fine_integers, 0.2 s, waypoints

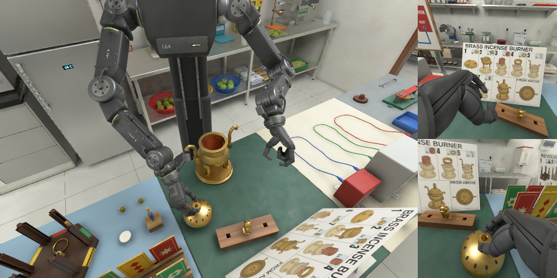R 612 21 81, 4 58 -81, 100 -7 0, 19, tips 11 22 105, 18 54 106, 3 54 107, -8 34 56, -18 32 50. L 566 272 223, 52 -42 -74, -63 -77 0, 13, tips 14 -22 91, 14 -57 92, 6 -36 62, -8 -33 56, -18 -33 50. Base. Camera 942 69 705, -72 1 -69, 5 100 -4
61153,2124,8115,-19378,-18024,-6300,1949,1114,2225,10455,1769,5437,10602,267,5433,10651,-839,3363,5581,-1802,3241,4996,56649,27220,22296,25669,-9174,9880,1258,1436,-2154,9054,1418,-5713,9203,557,-3631,6211,-837,-3348,5561,-1816,-3251,5018,0,0,0

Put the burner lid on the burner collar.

61096,2173,8598,-19345,-18028,-6299,384,1411,4612,9657,1737,4781,10424,328,4854,10398,-843,3363,5494,-1780,3235,4990,56636,27225,22287,25672,-9174,9878,1256,1408,-2111,9033,1417,-5715,9199,558,-3632,6219,-841,-3345,5554,-1798,-3247,5022,0,0,2
